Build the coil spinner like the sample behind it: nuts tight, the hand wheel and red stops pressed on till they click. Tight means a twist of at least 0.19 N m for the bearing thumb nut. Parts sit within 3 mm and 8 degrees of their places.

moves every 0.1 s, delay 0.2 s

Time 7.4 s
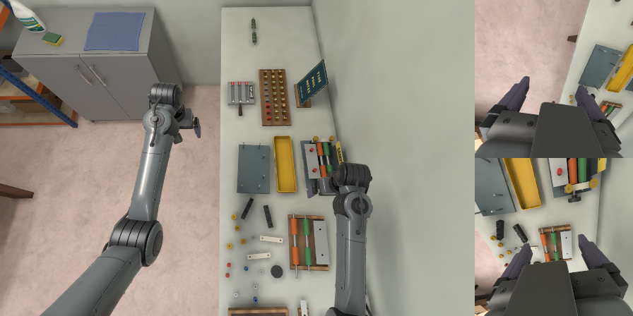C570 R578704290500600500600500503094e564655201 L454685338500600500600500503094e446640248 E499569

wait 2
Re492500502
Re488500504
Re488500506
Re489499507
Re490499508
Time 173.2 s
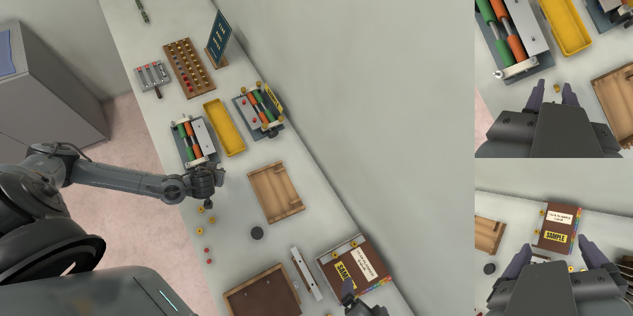C568 R587678220538582543575500434094e495641147 L481706318513586549597500474037e391626297 E542569

L505506499507534494500
L505506498506534493500
L505508497505532493500
L504511497504528493500
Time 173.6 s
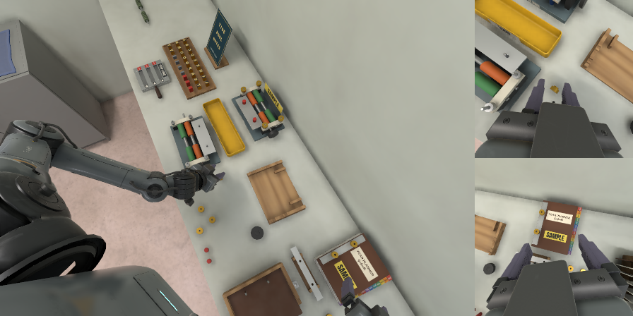C568 R587678220538582543575500434094e495641147 L483709318543578544571501429037e386616303 E542569

L503515497502518495500
L502517498500508498500
L502516499
L500512500
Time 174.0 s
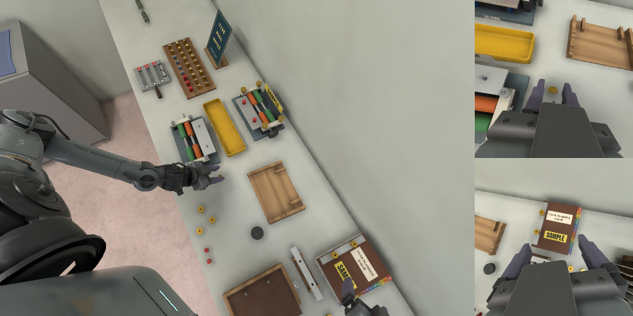C568 R587678220538582543575500434094e495641147 L484714316565571527538501407037e385612306 E542569

L499506500
L499502500500500500500
L500500501
hold
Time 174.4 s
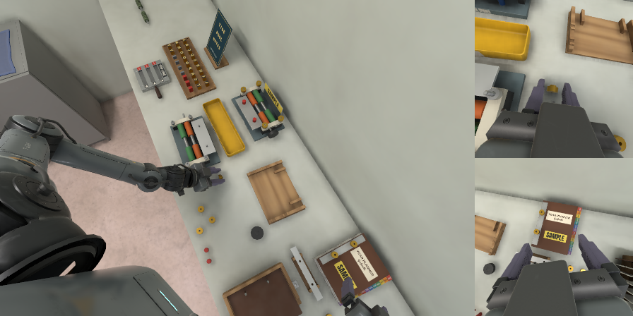C568 R587678220538582543575500434094e495641147 L484719316566571525536500407037e386615305 E542569

hold
hold
L500503500
L500506500
L501506499500500499500
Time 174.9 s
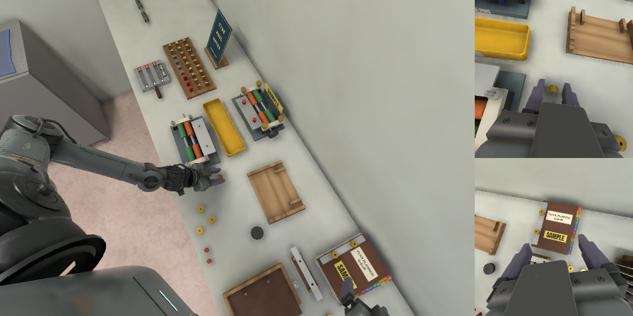C568 R587678220538582543575500434094e495641147 L484720316566571525536500407037e386615305 E542569

L501506499
hold
hold
hold
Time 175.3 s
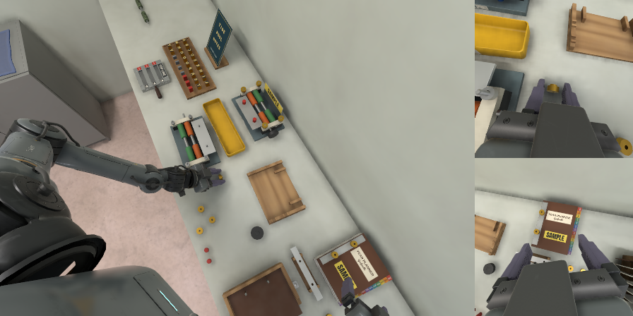C568 R587678220538582543575500434094e495641147 L485722316566570525536500407037e387617304 E542569

L500500500500500500463
hold
hold
hold
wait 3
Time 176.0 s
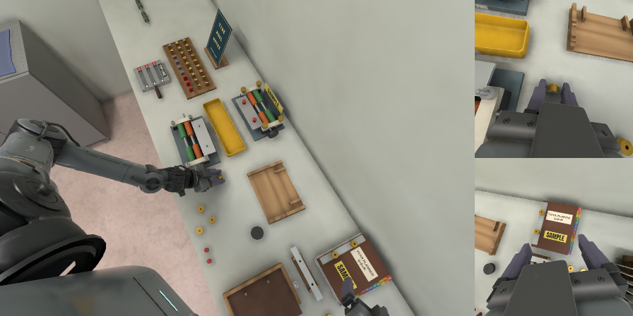C568 R587678220538582543575500434094e495641147 L485722316566570525536500407026e387617304 E542569

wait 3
L500492500
L500484500499500501500
L498476501497500507500
L498471500495500514500
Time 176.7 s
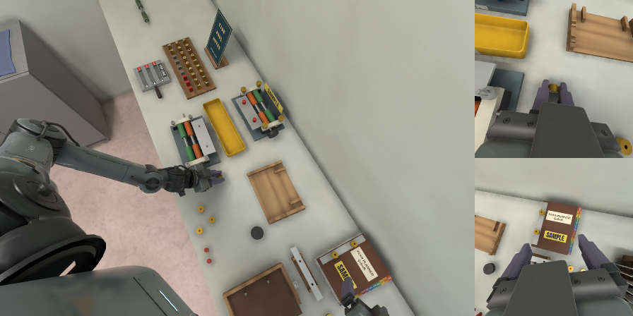C568 R587678220538582543575500434094e495641147 L485721316566570525536500407022e387616304 E542569

L497472499492497519500
L495477498490494522500e510485520
L495480499490489522500e518496518
L495481500490484520500e526504517
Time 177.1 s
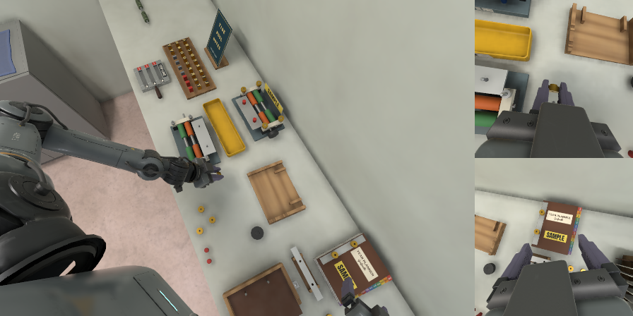C568 R587678220538582543575500434094e495641147 L484710316552583521538499407022e385607310 E542569

L497482499490481517500e535509517
L499484500489480516500e541514516
L504487501488479515500e547516514
L509490500487479514500e551509516
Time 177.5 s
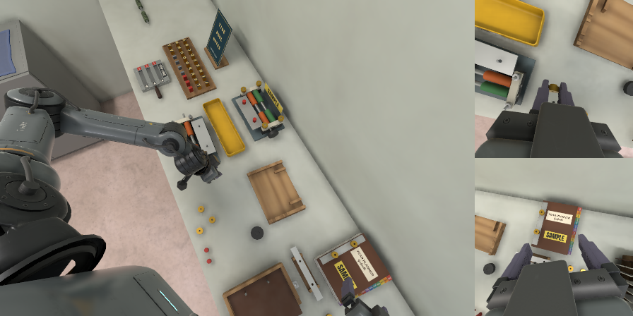C568 R587678220538582543575500434094e495641147 L482701315522597514557499418022e395607318 E542569

L513497499487479513500e549502516
L513505498486478512500e544499513
L509511496484479510500e535497510
L505514496484480509500e526496507
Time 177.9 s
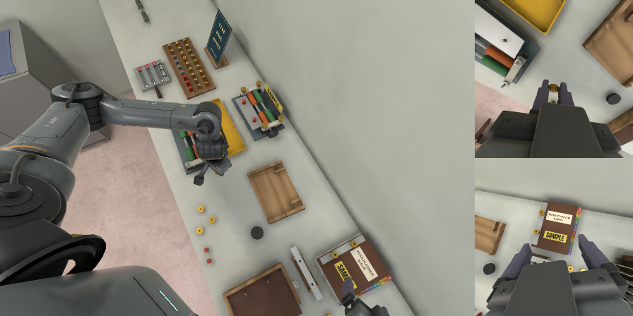C568 R587678220538582543575500434094e495641147 L485697315500600499580500439022e415611324 E542569

L502516496483480507500e520496505
L501517495482481506500e516497503
L500519495480484505500e521500502
L500519495478487504500e529502500
